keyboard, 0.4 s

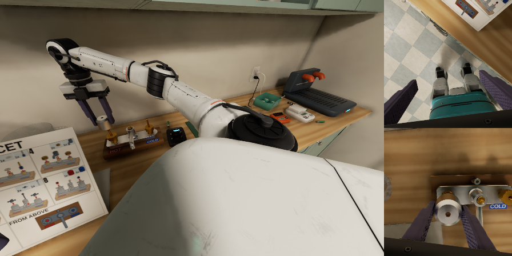R -375 324 439, 0 100 0, 98 0 21, 53. L -231 171 -38, 0 100 0, 32 0 95, 128. Base. Head -71 39. Camera 495, 0 63 77, 100 0 0

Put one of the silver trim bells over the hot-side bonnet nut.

R> f18 x10
